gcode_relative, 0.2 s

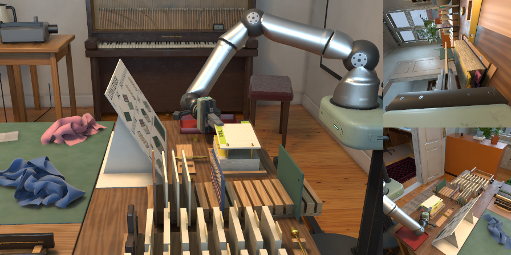R 528 144 91, -34 94 -5, 0 -5 -100, 4. Base. Camera 689 1434 575, -5 -93 -35, -100 6 1

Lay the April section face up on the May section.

G91 G1 X-1.7 Y0.4 Z-3.4 A-0.8 B0.2 C0.0 S0.3
